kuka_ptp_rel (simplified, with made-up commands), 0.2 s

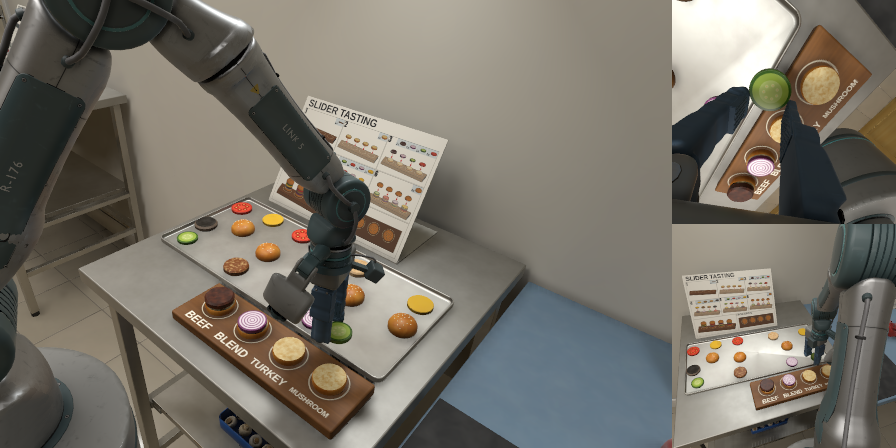R joints 58 26 116 -6 42 -125, 261 -397 75, -10 3 -99, -95 31 10, 42. Torso joints 205. Base. Camera -321 -434 648, 85 4 -52, 8 -99 6

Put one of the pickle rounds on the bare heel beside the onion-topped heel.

PTP_REL {A1 -2.05, A2 -4.28, A3 7.44, A4 -0.05, A5 -2.99, A6 2.28}
GRIP(35.8)
